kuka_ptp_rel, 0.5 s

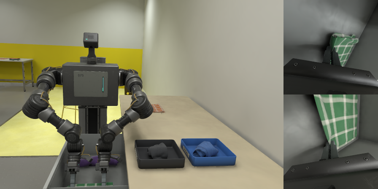R joints 78 3 -125 88 -51 -44 -95, 553 -65 653, 54 -1 -84, 84 -2 54, 4. L joints 77 9 -124 91 -46 -46 77, 556 92 653, 54 -1 -84, 84 -2 54, 4. Torso joints 660. Base. Camera 1629 101 1385, -96 15 -22, 14 99 5

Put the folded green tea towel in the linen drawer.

R: PTP_REL {A1 -0.03, A2 -0.05, A3 -0.05, A4 0.49, A5 -0.25, A6 -0.81, A7 0.51}
R: GRIP(17.5)
L: PTP_REL {A1 0.08, A2 0.06, A3 0.13, A4 0.38, A5 -0.36, A6 -0.08, A7 0.34}
L: GRIP(16.9)
